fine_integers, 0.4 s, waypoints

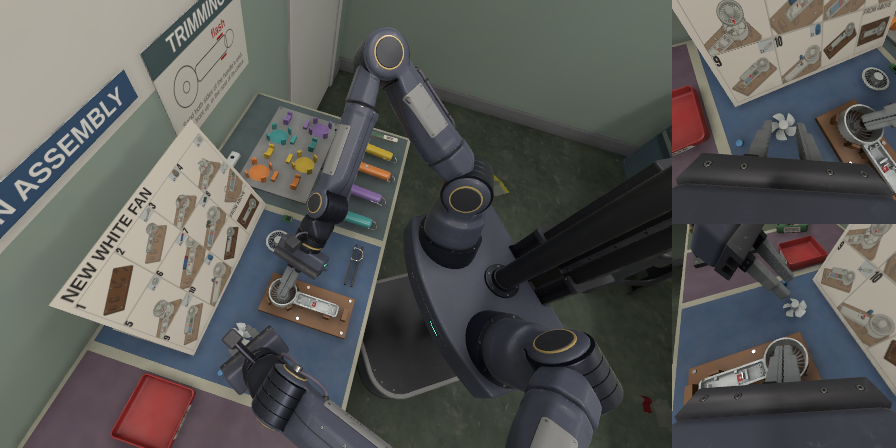R 514 -108 65, 53 48 -69, 67 -74 0, 1. L 620 -24 69, 29 -57 -77, -89 -46 0, 34. Base. Camera 537 106 773, -23 -44 -87, -96 27 12
51397,-10830,6458,-24805,-9614,-10541,68,61961,-2370,6856,22690,-13817,8271,3406,0,0,0

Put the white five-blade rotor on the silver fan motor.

51450,-10961,6451,-24664,-9563,-10764,0,61962,-2363,6850,22700,-13821,8284,3406,-5,-5,0
